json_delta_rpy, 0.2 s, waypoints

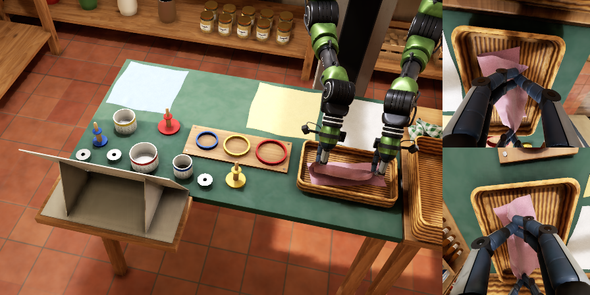R 701 -88 78, 4 0 -100, -100 0 -4, 0, tips 0 -5 145, 12 2 147, -12 2 147. L 699 87 75, 5 0 -100, 100 0 5, 0, tips 0 5 146, 12 -4 145, -12 -5 147. Base. Camera 1642 -218 1187, -63 -13 -76, -22 97 1

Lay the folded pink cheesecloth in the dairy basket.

{"right": {"position": {"x": -1.6, "y": -0.4, "z": 12.0}, "rotation": {"roll": -0.2, "pitch": -0.4, "yaw": 0.0}, "thumb": {"thumb_x": 0.0, "thumb_y": 32.1, "thumb_z": -22.6}, "index": {"index_x": 0.0, "index_y": -26.1, "index_z": -16.2}, "middle": {"middle_x": 0.0, "middle_y": -26.8, "middle_z": -17.0}}, "left": {"position": {"x": -1.2, "y": 0.5, "z": 12.5}, "rotation": {"roll": -0.1, "pitch": -0.2, "yaw": 0.0}, "thumb": {"thumb_x": 0.0, "thumb_y": -33.6, "thumb_z": -24.0}, "index": {"index_x": 0.0, "index_y": 24.0, "index_z": -13.6}, "middle": {"middle_x": 0.0, "middle_y": 26.1, "middle_z": -15.5}}}
